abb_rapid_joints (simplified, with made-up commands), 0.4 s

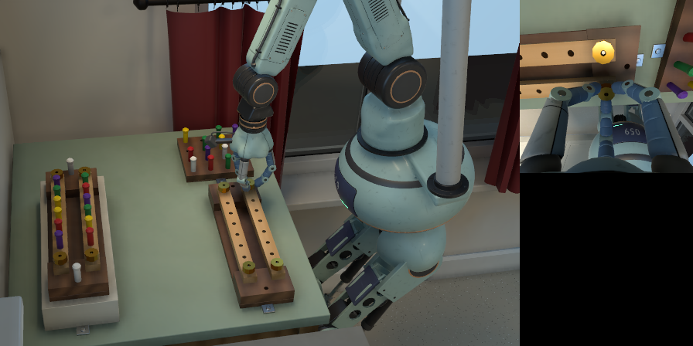R joints -11 11 136 -5 23 139, 300 63 70, 0 0 -100, -55 -83 0, 19, tips 0 -17 145, 15 9 145, -16 8 145. Torso joints 242. Base. Camera 659 1476 1155, -21 -78 -59, -97 22 5
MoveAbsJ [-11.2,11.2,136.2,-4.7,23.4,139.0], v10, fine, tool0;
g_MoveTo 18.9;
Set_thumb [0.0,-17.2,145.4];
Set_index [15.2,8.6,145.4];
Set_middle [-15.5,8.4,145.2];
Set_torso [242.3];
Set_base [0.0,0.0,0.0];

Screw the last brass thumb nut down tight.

MoveAbsJ [-11.1,11.1,136.0,-4.7,23.7,166.1], v10, fine, tool0;
g_MoveTo 23.9;
Set_thumb [0.0,-20.7,145.7];
Set_index [17.7,10.6,145.6];
Set_middle [-18.9,9.7,145.4];
Set_base [-0.2,0.0,0.0];
